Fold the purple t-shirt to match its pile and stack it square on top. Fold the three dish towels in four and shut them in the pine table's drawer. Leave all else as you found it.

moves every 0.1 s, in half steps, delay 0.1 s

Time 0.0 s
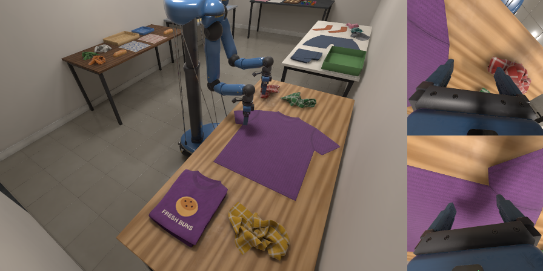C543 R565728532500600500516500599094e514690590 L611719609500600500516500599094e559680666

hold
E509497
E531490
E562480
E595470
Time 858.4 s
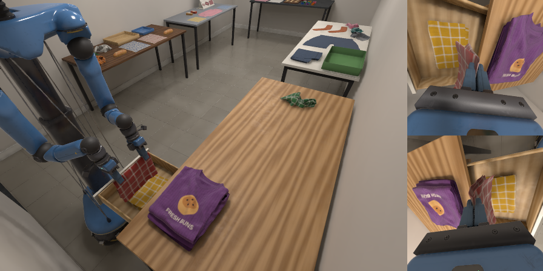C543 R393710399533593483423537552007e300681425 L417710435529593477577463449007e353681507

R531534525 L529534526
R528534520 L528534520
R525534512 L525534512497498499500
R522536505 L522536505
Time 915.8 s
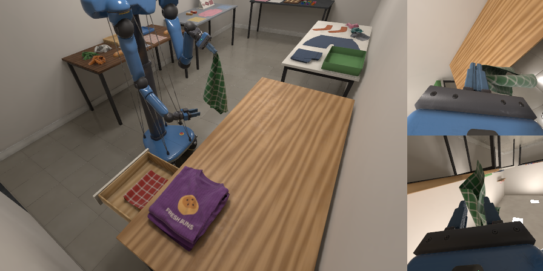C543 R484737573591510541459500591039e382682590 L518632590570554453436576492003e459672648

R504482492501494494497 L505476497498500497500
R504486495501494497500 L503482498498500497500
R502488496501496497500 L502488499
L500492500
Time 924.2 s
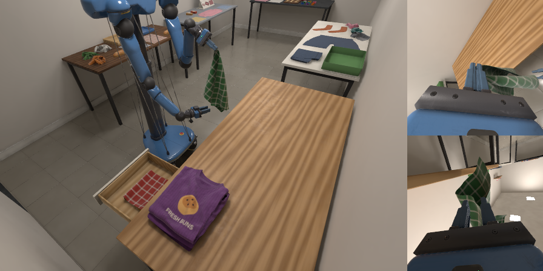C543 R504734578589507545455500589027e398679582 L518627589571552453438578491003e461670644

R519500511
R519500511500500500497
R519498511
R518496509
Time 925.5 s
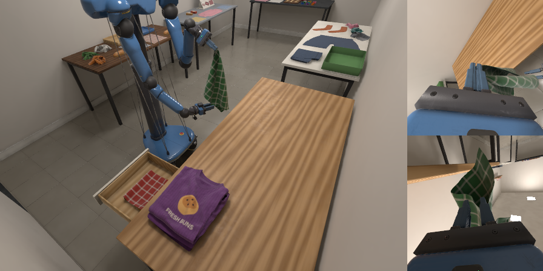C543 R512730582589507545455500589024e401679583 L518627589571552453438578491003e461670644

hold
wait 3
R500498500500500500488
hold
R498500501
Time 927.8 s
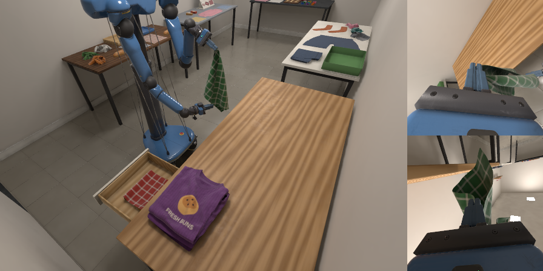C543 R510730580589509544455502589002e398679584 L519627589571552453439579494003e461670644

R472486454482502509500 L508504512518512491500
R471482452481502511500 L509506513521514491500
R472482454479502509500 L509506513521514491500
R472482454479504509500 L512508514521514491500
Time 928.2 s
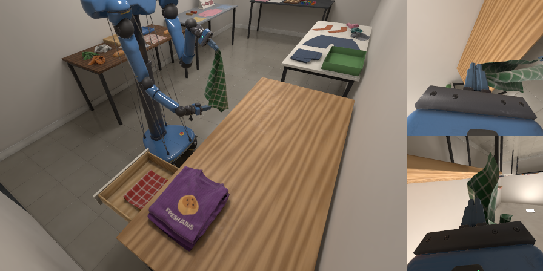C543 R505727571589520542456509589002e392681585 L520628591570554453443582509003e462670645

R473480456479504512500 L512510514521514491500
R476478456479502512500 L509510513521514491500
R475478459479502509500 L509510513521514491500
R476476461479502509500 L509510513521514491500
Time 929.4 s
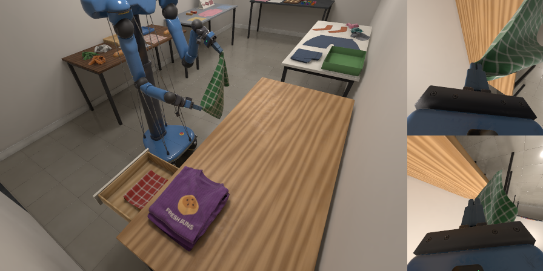C543 R489710545581556519454540580002e384682589 L527636600566561456473574561002e465672652

R484462472481502511500 L509516513519516492500
R486462476481502511500 L511516512521516491500
R487462477478502510500 L511518512521516491500
R488460479479502509500 L509518513519516492500
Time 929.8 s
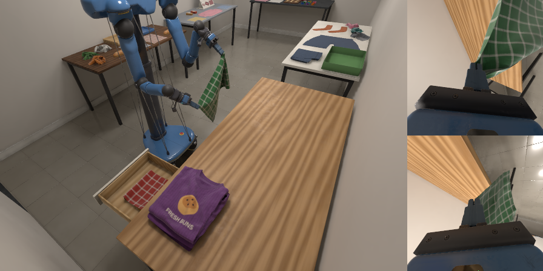C543 R485701537576565506452549573002e385682588 L530641603565563458487564576002e465674656

R489458481481502511500 L509518513519516492500
R491458482481502511500 L509520513519516492500
R491456482481502511500 L509520513517518493500
R492456484481502511500 L509520513517518493500
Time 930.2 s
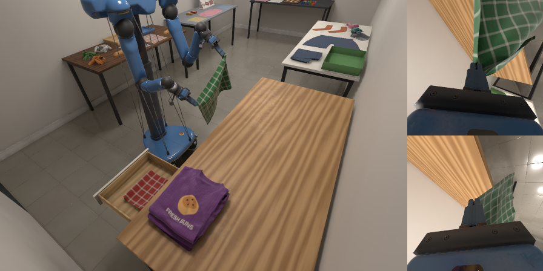C543 R483693534571570496450555566002e386681586 L532644606563565459500554584002e465674658

R493456486478502510500 L511520512518516491500
R495454489478502510500 L511520512518516491500
R497454492481502511500 L509520513519518492500
R498454494481502511500 L509520513519518492500
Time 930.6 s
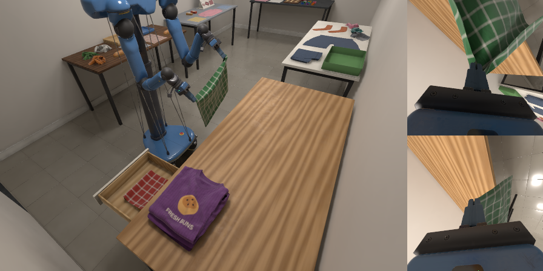C543 R481683530566574483446561558002e390681584 L534649608562567459514541590002e463676662

R501452497479502509500 L509522513517518493500
R503454501481502511500 L511522512517518493500
R504452502481502511500 L509522513519518492500
R505452504481502511500 L509522513519518492500
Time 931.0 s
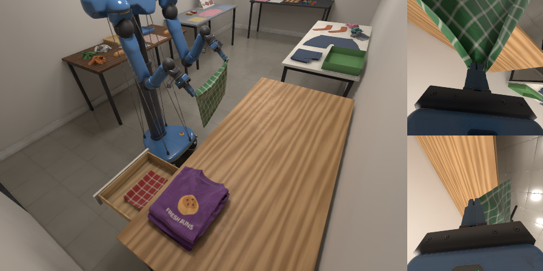C543 R481672529559575471442565549002e396680581 L536654611560570460529528592002e463677665

R506454506481502511500 L511522512517516493500
R506462506484500508500 L507518510513512494500
R505474504489500505500 L504512507509510496500
R502486503
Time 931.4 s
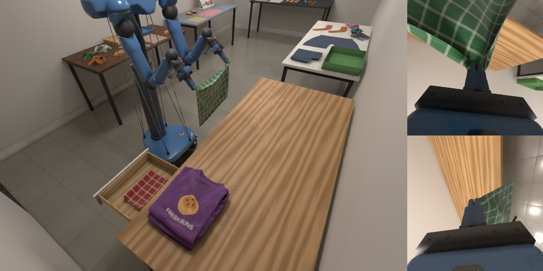C543 R483663530553575460437567541002e404677580 L538659614559571462541514590002e461678667

hold
hold
L498500501
hold
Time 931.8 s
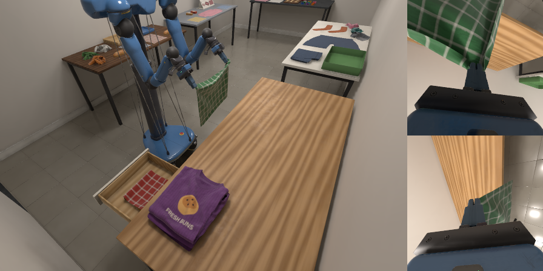C543 R483661531552574458437567539002e405677580 L538660614558572462544512589002e461678667

hold
hold
hold
hold
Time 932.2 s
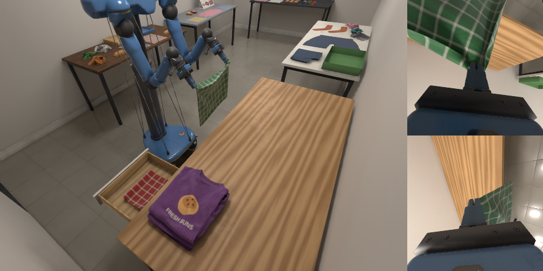C543 R483661531552574458437567539002e405677580 L538660614558572462544512589002e461678667

hold
hold
hold
hold
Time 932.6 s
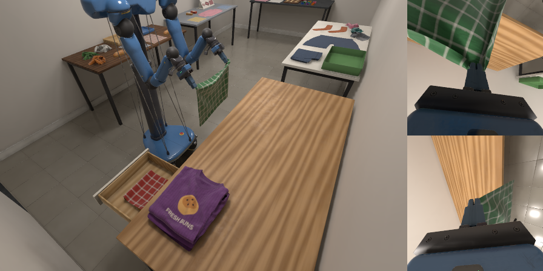C543 R483661531552574458437567539002e405677580 L538660614558572462544512589002e461678667

hold
hold
hold
hold
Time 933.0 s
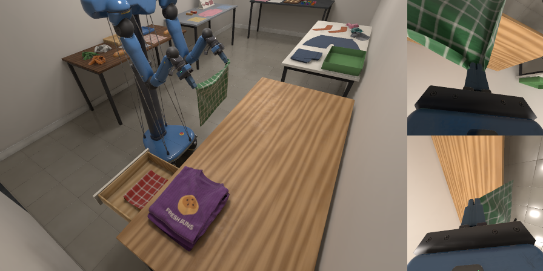C543 R483661531552574458437567539002e405677580 L538660614558572462544512589002e461678667

hold
hold
hold
R499498498 L500498500503504498500
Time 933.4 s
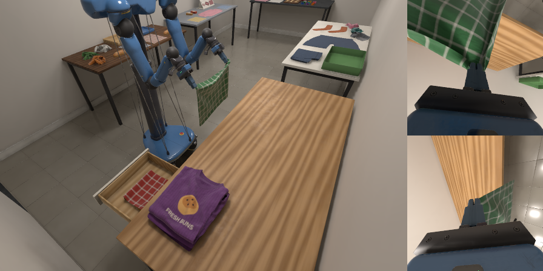C543 R483661531552574458437567539002e405677580 L538660614558572462544512589002e461678667

R501498497498500501500 L502498499507510496500
R502496496 L504496499510514493500
R504496495 L506496501514516493500
R503496493 L506498501516518492500
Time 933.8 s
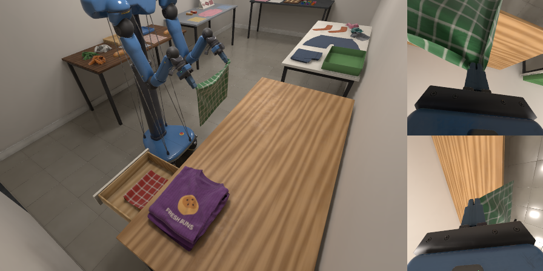C543 R483661530552574458437567539002e406677580 L539659614558572461550507587002e462677667

R501498494 L506498501515518490500
R501498494 L506496501513518491500
R502496496 L506494501514518493500
R502496496 L504494499514516493500
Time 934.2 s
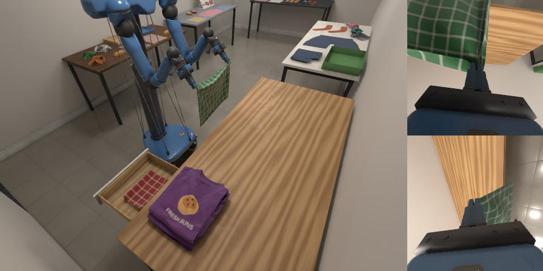C543 R484660529552574458437567539002e407676579 L540659614557573462561493579002e463677666

R502496496 L504496499513516491500
R501496494 L506498501515518490500
R501496494 L506496501516518492500
R502496496 L506496501514518493500
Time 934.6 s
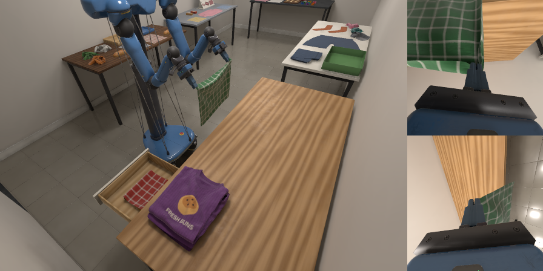C543 R484659528552574458437567539002e407676578 L541658614557573462570481568002e465676665

R502496496 L506496501514518493500
R502496496 L503498501510514493500
R501498497 L503498501507508496500
L500498500505504497500
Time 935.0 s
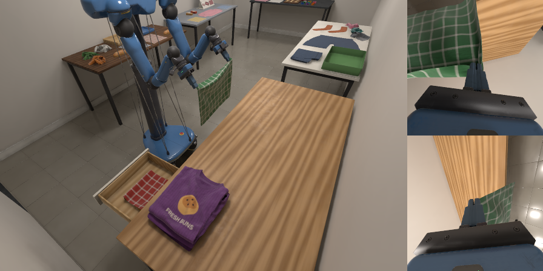C543 R485659527552574458437567539002e408675577 L543658614556574462577470556002e467675665

L500498500
hold
hold
hold
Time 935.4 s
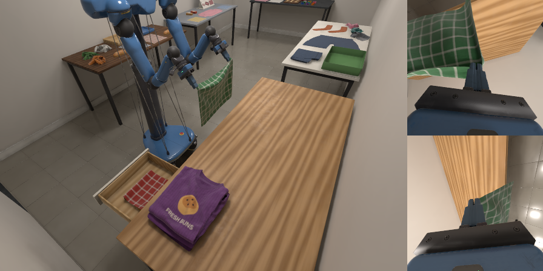C543 R485659527552574458437567539002e408675577 L543657614556574463578468554002e467675664

hold
B501500500
B504500500
B507500500
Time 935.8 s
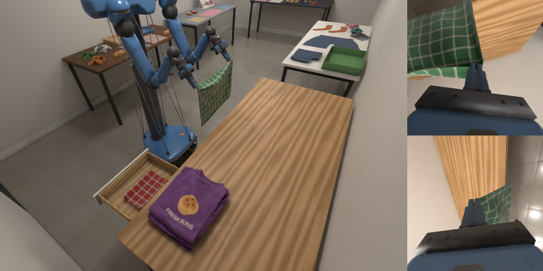C543 R485659527552574458437567539002e409675577 L543657614556574463578468554002e467675664

B511500500
B514500500
B517500500
B519500500
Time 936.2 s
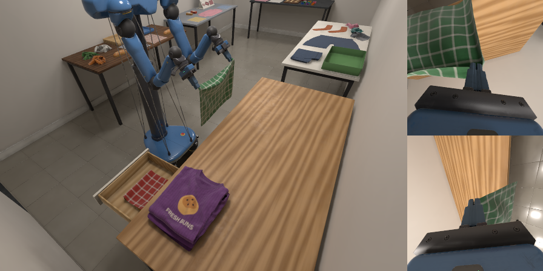C543 R488658524552574458437567539002e412675574 L546657612556574463578468555002e471675662

B521501500
B524501500
B526501500
B528500500
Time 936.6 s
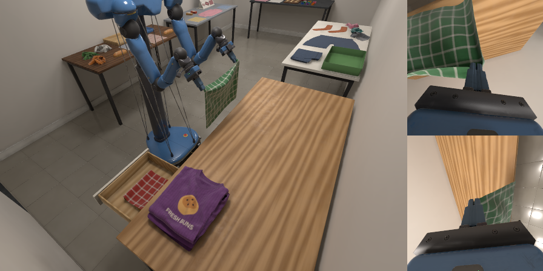C543 R497659519552574458437567539002e420675569 L555657607556574463578468555002e479675657

B530500500
B532500500
B534501500
B535501500
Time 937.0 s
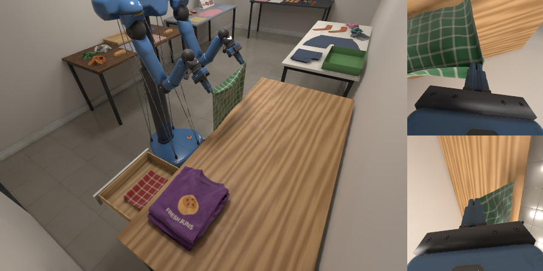C543 R510659511552574458437567539002e435675560 L568657598556574463578468554002e494675647

B535501500
B536501500
B537501500
B537500500
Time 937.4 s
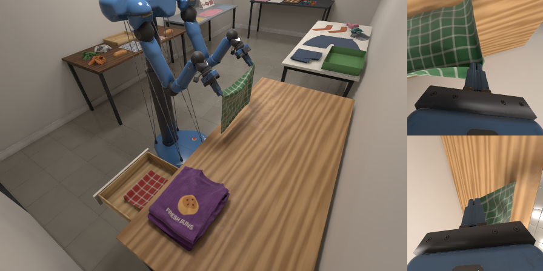C543 R523659502552574458437567539002e449675551 L581657590556574463578468555002e507675639

B536500500
B536501500
B536501500
B535501500
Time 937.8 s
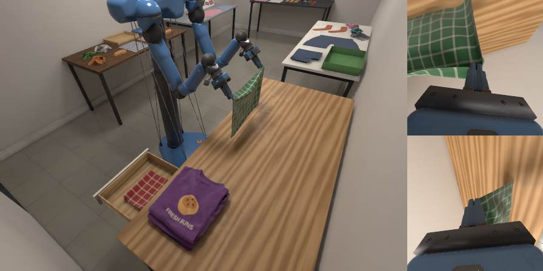C543 R537659493552574458437567539002e462675543 L595657581556574463578468554002e521675630

B533501500
B532501500
B531500500
B529500500
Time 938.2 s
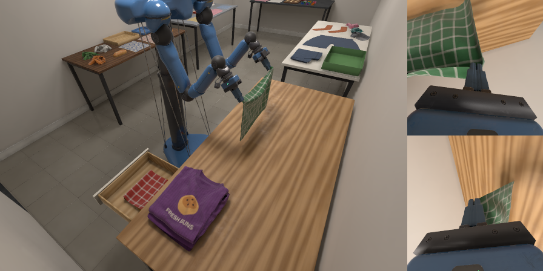C543 R549659486552574458437567539002e472675537 L607658574556574463578468554002e531675624

B526500500
B524501500
B522501500
B519500500
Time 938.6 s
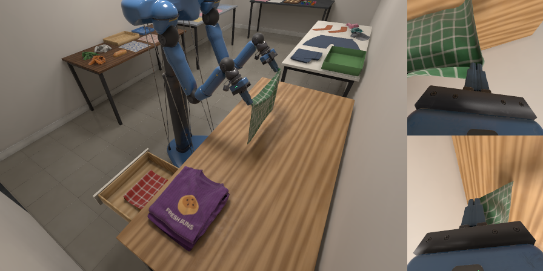C543 R560659479552574458437567539002e484675529 L618658567556574463578468554002e543675616

B516500500
B514500500
B511500500
B508500500
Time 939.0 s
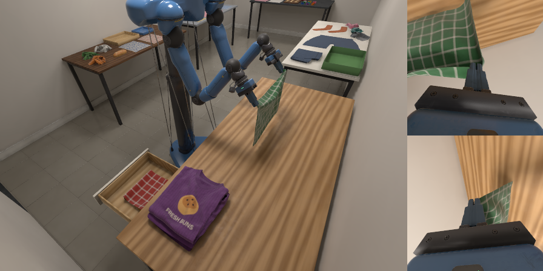C543 R565659476552574458437567539002e488675526 L623658563556574463578468554002e547675613

B504500500
hold
hold
hold
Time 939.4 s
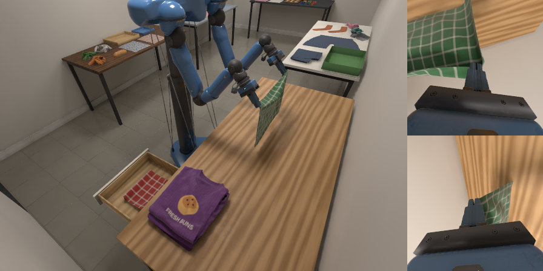C543 R567659474552574458437567539002e490675525 L625658562556574463578468554002e549675612

hold
hold
hold
hold
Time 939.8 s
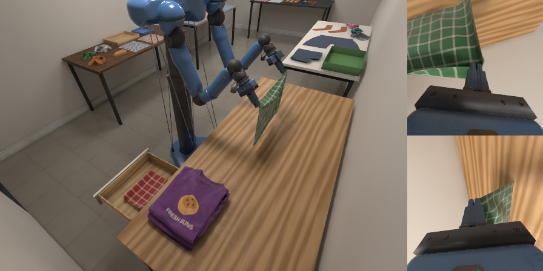C543 R566659475552574458437567539002e490675525 L624657562556574463578468555002e549675612

hold
hold
hold
hold
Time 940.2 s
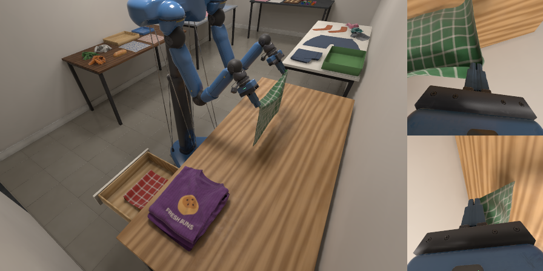C543 R567659474552574458437567539002e490675525 L625657562556574463578468554002e549675612

hold
hold
hold
hold
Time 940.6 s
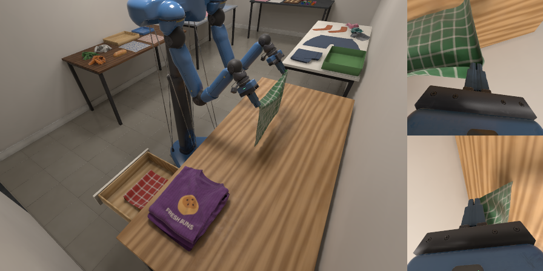C543 R567659474552574458437567539002e490675525 L625657562556574463578468554002e549675612

hold
hold
hold
hold
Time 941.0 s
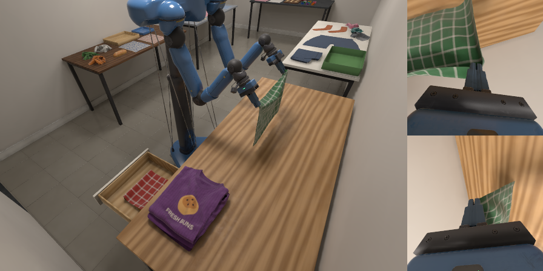C543 R567659474552574458437567539002e490675525 L625657562556574463578468555002e549675612

hold
hold
hold
hold
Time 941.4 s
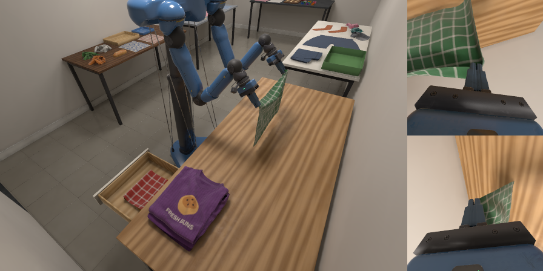C543 R567659474552574458437567539002e490675525 L625657562556574463578468555002e549675612

hold
hold
hold
hold
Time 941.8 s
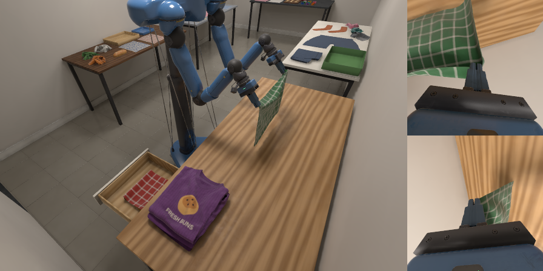C543 R567659474552574458437567539002e490675525 L625657562556574463578468555002e549675612

hold
R523500484 L523498484
R547500466 L548498468
R569498449499500498500 L570502453499500498500
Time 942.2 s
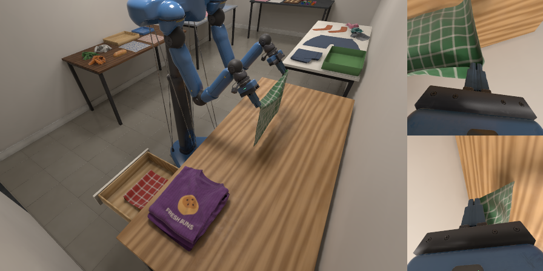C543 R570659472552574458437567539002e494673522 L628657560556574463578468555002e553673610

R583500440 L582502443
R582500443498500497500 L582500443
R574500449 L574500449498500497500
R564498455 L565500457
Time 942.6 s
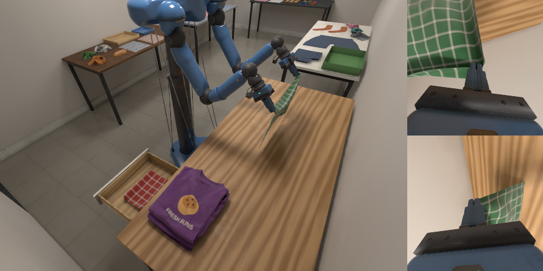C543 R585659461553574457437567539002e502668517 L644658549556574463577468555002e561668604

R557498460498500497500 L557500462
R551500464 L550500467498500497500
R544502468498498497500 L543502471
R536502474 L535504477
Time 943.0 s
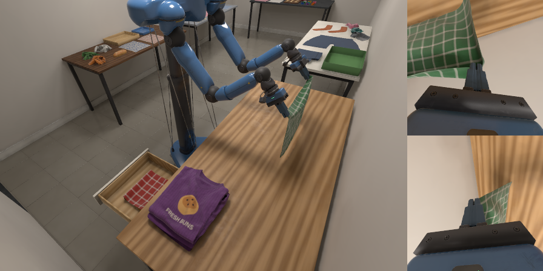C543 R599659452553573457438569538002e510661511 L657658540558572462577468555002e568661599

R527502480498500497500 L527504482499500498500
R518504488 L518504488
R510508493 L510510493499500498500
R503530498499500498500 L502530499
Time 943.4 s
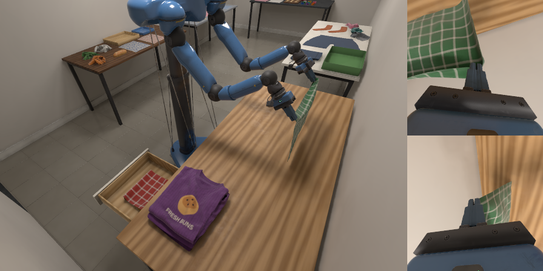C543 R606661447555571456439570537002e513657509 L663660536558572462577467555002e571658597

R497552502 L495552503
R490556507500500500500 L488556508
R480548513501500502500 L478550514499498503500
R462536525502500503500 L462538525502498506500
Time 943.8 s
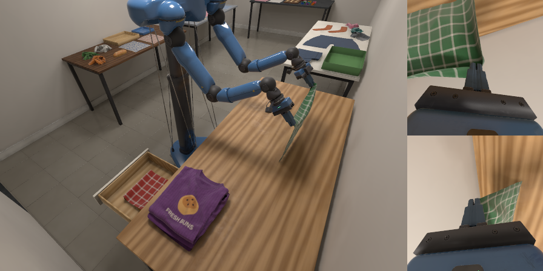C543 R605670447555571456439570537002e510661511 L663669536559571461576467555002e568661599

R447528535502500503500 L447530535503498508500
R445528537502500503500 L442528539501496509500
R448532534503500505500 L445532537501494509500
R452536532503500505500 L452536532502494511500
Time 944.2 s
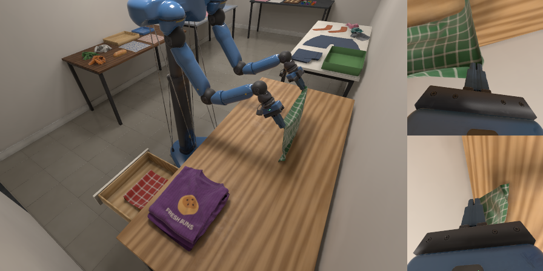C543 R594679455553573458437568539002e499670518 L651678544555575464577472558002e558670606

R455538530503500505500 L455538530503496512500
R457540529503500505500 L455540530503494512500
R458538528502500506500 L458538528503494512500
R473522518 L475522517
